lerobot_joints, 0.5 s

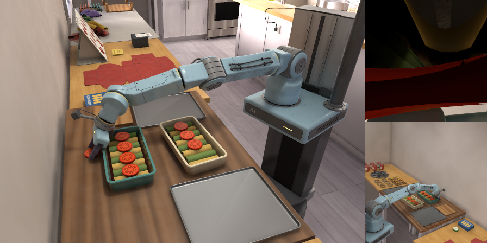R joints 2 81 -43 30 31 51 164, 869 -181 17, 51 -20 -84, 36 93 -1, 52. Torso joints 556. Camera 1093 632 616, -51 -67 -54, -79 61 0
{"j1.pos": 2.3, "j2.pos": 80.9, "j3.pos": -43.0, "j4.pos": 29.9, "j5.pos": 31.1, "j6.pos": 51.5, "j7.pos": 164.1, "grip.pos": 73, "t1.pos": 555.5}

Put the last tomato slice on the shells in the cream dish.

{"j1.pos": 2.3, "j2.pos": 80.5, "j3.pos": -43.1, "j4.pos": 30.0, "j5.pos": 30.9, "j6.pos": 51.8, "j7.pos": 164.0, "grip.pos": 69, "t1.pos": 555.6}
